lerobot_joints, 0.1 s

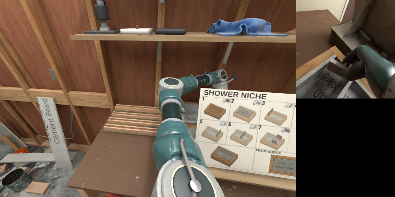R joints 96 68 87 61 -129 -86 106, -123 -714 169, -13 -16 -98, -64 76 -4, 9, tips 15 33 125, 21 57 126, 4 57 125, -13 55 122, -27 53 110. Torso joints 714. Base. Head -66 33. Camera 86 -89 596, 34 -76 -55, -91 -41 0
{"j1.pos": 95.7, "j2.pos": 67.9, "j3.pos": 86.6, "j4.pos": 61.5, "j5.pos": -129.1, "j6.pos": -86.2, "j7.pos": 106.1, "grip.pos": 10, "thumb_x.pos": 14.9, "thumb_y.pos": 32.7, "thumb_z.pos": 124.6, "index_x.pos": 21.3, "index_y.pos": 57.3, "index_z.pos": 125.6, "middle_x.pos": 3.6, "middle_y.pos": 57.0, "middle_z.pos": 124.7, "ring_x.pos": -12.6, "ring_y.pos": 54.8, "ring_z.pos": 121.7, "little_x.pos": -27.3, "little_y.pos": 53.5, "little_z.pos": 109.6, "t1.pos": 714.4, "forward.pos": 0.0, "left.pos": 0.0, "turn_left.pos": 0.0, "pan.pos": -66.0, "tilt.pos": 33.0}

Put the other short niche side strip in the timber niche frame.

{"j1.pos": 94.8, "j2.pos": 69.2, "j3.pos": 89.0, "j4.pos": 60.0, "j5.pos": -129.7, "j6.pos": -88.4, "j7.pos": 111.7, "grip.pos": 0, "thumb_x.pos": 14.3, "thumb_y.pos": 39.1, "thumb_z.pos": 123.4, "index_x.pos": 20.8, "index_y.pos": 52.8, "index_z.pos": 123.9, "middle_x.pos": 3.7, "middle_y.pos": 56.4, "middle_z.pos": 124.4, "ring_x.pos": -12.1, "ring_y.pos": 53.5, "ring_z.pos": 121.0, "little_x.pos": -27.3, "little_y.pos": 54.0, "little_z.pos": 109.5, "t1.pos": 714.4, "forward.pos": 0.2, "left.pos": 0.1, "turn_left.pos": 0.0, "pan.pos": -65.9, "tilt.pos": 33.0}
